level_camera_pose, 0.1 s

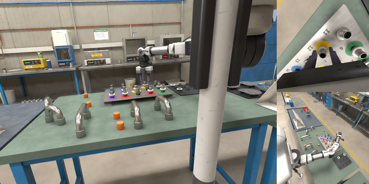R 33 253 1060, 0 100 1, 93 1 -37, 40. Base. Camera 313, -2 29 96, 100 6 0
R508563515500600501593501463040 B500500500

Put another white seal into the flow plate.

R508563515500600501593500463048
